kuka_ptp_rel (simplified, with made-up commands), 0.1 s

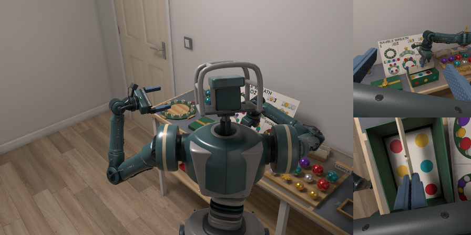R joints 60 35 -56 99 -114 93 5, 506 -132 941, 17 19 -97, 74 -67 0, 2. L joints 15 45 44 132 -62 80 -30, 324 264 1253, 51 -86 -7, -83 -46 -32, 110. Torso joints 408. Base. Camera -902 45 1915, 84 11 -53, 10 -99 -6

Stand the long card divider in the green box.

R: PTP_REL {A1 -0.86, A2 0.04, A3 -0.47, A4 -0.28, A5 -0.72, A6 -1.07, A7 -0.26}
R: GRIP(3.3)
